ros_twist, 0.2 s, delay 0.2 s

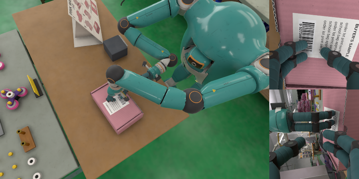R 476 -46 944, 99 9 -15, -15 -1 -99, 29, tips 0 -24 145, 12 23 147, -12 23 147. L 572 -59 894, 2 1 -100, 100 9 2, 21, tips 0 19 145, 12 -19 146, -12 -19 146. Base. Camera 695 228 1678, -26 -32 -91, -85 53 5

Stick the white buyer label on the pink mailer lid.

right_twist: {linear: {x: 0.000, y: 0.000, z: 0.000}, angular: {x: 0.00, y: 0.00, z: 0.00}}
right_gripper: {position: 0.029}
right_thumb: {thumb_x: 0.000, thumb_y: 0.000, thumb_z: 0.000}
right_index: {index_x: 0.000, index_y: 0.000, index_z: 0.000}
right_middle: {middle_x: 0.000, middle_y: 0.000, middle_z: 0.000}
left_twist: {linear: {x: -0.012, y: 0.100, z: 0.039}, angular: {x: 0.00, y: 0.00, z: 0.00}}
left_gripper: {position: 0.022}
left_thumb: {thumb_x: 0.000, thumb_y: 0.000, thumb_z: 0.000}
left_index: {index_x: 0.000, index_y: 0.000, index_z: 0.000}
left_middle: {middle_x: 0.000, middle_y: 0.000, middle_z: 0.000}
cmd_vel: {linear: {x: 0.000, y: 0.000}, angular: {z: 0.00}}
